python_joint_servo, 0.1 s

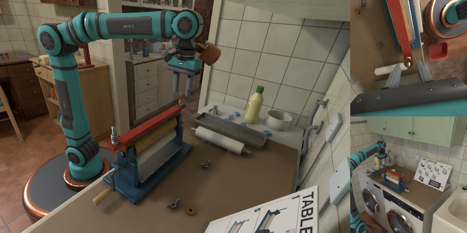R joints 12 -4 88 0 95 -73, 600 -116 257, 0 0 -100, -87 49 0, 42. Base. Camera 626 -764 510, -6 87 -49, 99 10 7
arm.servo_j([0.211, -0.062, 1.538, -0.004, 1.665, -1.273])
arm.gripper.move(0.042)
base.move(0.000, 0.000, 0.000)

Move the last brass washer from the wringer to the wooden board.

arm.servo_j([0.212, -0.068, 1.574, 0.003, 1.632, -1.273])
